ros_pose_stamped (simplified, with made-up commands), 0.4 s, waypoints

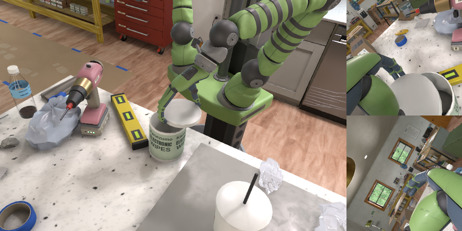R 473 -62 409, 41 91 9, 91 -41 0, 118, tips 15 -28 141, 23 110 144, 6 110 144. L 544 301 190, 0 0 -100, -100 9 0, 118, tips 15 26 142, 24 -106 144, 6 -107 144. Camera 1000 760 717, -52 -56 -65, -77 64 6
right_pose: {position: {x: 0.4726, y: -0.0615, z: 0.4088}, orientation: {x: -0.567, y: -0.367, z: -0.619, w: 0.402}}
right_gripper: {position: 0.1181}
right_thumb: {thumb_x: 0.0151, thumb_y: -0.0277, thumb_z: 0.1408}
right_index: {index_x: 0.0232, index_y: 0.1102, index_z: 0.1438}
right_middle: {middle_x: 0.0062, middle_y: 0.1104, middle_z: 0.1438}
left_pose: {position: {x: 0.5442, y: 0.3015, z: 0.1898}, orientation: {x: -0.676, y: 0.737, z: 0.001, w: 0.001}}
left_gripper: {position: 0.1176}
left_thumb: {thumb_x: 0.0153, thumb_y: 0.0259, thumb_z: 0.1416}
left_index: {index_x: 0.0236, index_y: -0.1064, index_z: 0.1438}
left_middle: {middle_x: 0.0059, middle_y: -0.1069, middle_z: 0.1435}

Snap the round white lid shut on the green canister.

right_pose: {position: {x: 0.4730, y: -0.0618, z: 0.4087}, orientation: {x: -0.566, y: -0.368, z: -0.619, w: 0.402}}
left_pose: {position: {x: 0.5600, y: 0.2675, z: 0.1918}, orientation: {x: -0.673, y: 0.740, z: -0.004, w: 0.003}}
left_gripper: {position: 0.1026}
left_thumb: {thumb_x: 0.0184, thumb_y: -0.0111, thumb_z: 0.1495}
left_index: {index_x: 0.0214, index_y: -0.0795, index_z: 0.1442}
left_middle: {middle_x: 0.0061, middle_y: -0.0932, middle_z: 0.1436}
